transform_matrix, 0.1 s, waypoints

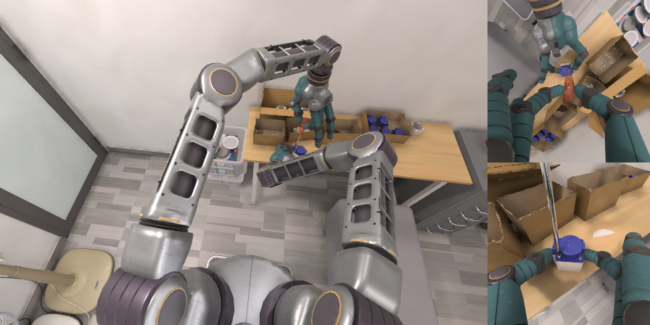R 804 -198 35, 73 -48 -50, -54 -84 2, 57, tips 0 -45 223, 37 134 229, 0 40 225, -37 125 232. L 803 -173 295, -3 0 -100, 72 70 -2, 19, tips 0 26 231, 37 -125 233, 0 -21 233, -37 -124 232. Camera 46 6 1167, 51 6 -86, 12 -99 0
right matrix: 0.430 -0.536 0.726 0.804 -0.248 -0.844 -0.476 -0.198 0.868 0.025 -0.496 0.035; gripper: 0.057; thumb: 0.000 -0.045 0.223; index: 0.037 0.134 0.229; middle: 0.000 0.040 0.225; ring: -0.037 0.125 0.232
left matrix: -0.696 0.717 -0.029 0.803 0.717 0.697 0.000 -0.173 0.020 -0.021 -1.000 0.295; gripper: 0.019; thumb: 0.000 0.026 0.231; index: 0.037 -0.125 0.233; middle: 0.000 -0.021 0.233; ring: -0.037 -0.124 0.232

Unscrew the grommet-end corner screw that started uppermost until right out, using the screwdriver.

right matrix: 0.428 -0.543 0.723 0.803 -0.254 -0.840 -0.480 -0.197 0.868 0.022 -0.497 0.035; gripper: 0.042; thumb: 0.000 -0.030 0.218; index: 0.037 0.142 0.224; middle: 0.000 0.017 0.216; ring: -0.037 0.124 0.232
left matrix: -0.981 0.189 -0.030 0.804 0.190 0.982 -0.019 -0.174 0.025 -0.025 -0.999 0.291; gripper: 0.005; thumb: 0.000 0.008 0.224; index: 0.037 -0.124 0.233; middle: 0.000 0.006 0.222
